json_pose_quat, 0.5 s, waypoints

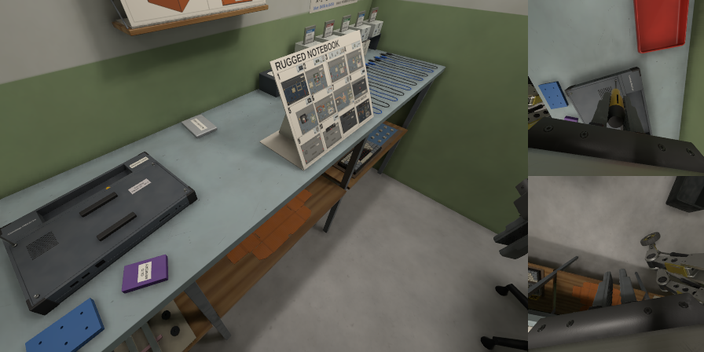R 270 -400 977, 0 0 -100, -95 31 -1, 13. L 336 500 1016, 0 1 -100, 95 32 0, 21. Base. Camera 120 -2 1306, 69 -2 -72, -3 -100 0
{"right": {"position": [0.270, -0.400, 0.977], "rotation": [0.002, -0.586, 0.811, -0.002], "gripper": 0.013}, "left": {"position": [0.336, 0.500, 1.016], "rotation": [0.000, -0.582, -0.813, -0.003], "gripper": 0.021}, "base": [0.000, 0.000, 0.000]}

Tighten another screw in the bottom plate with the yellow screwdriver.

{"right": {"position": [0.270, -0.399, 0.977]}, "left": {"position": [0.338, 0.500, 1.015], "rotation": [0.000, -0.826, -0.564, -0.001], "gripper": 0.000}}
